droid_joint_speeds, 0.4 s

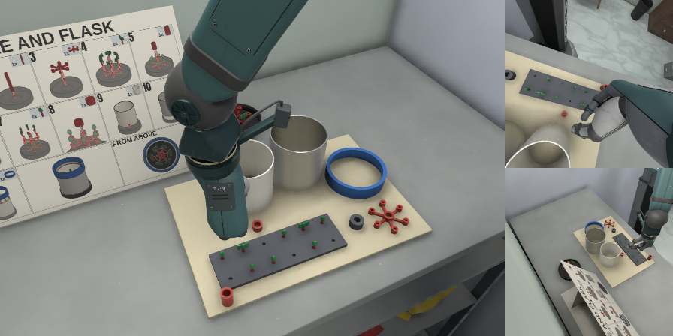R joints -39 55 94 35 -110, 470 280 95, 47 -35 -81, -71 40 -58, 5, tips 21 20 124, 20 41 116, 6 40 63. Torso joints 817. Base. Camera 131 447 573, 61 -34 -72, -50 -87 -1

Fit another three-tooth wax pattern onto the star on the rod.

[-0.05, 0.01, 0.31, -0.34, -1.45, 0.94, 0.000, 0.000, 0.000, 0.000, 0.000, 0.000, 0.000, 0.000, 0.000, 0.000, 0.000, 0.000, 0.000]
